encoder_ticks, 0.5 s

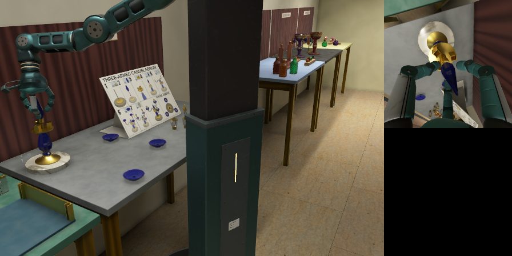R joints -51 55 32 23 -94 72, 427 443 225, 26 -8 -96, 90 -34 27, 40, tips 0 -28 153, 25 14 152, -24 14 152. Torso joints 826. Base. Camera -878 635 587, 78 -52 -35, -56 -83 -2
1465,2676,2411,2314,980,2864,40,0,-28,153,25,14,152,-24,14,152,826,0,0,2048

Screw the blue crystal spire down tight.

1460,2685,2390,2083,811,2130,39,0,-28,153,25,15,152,-24,14,153,826,0,0,2048
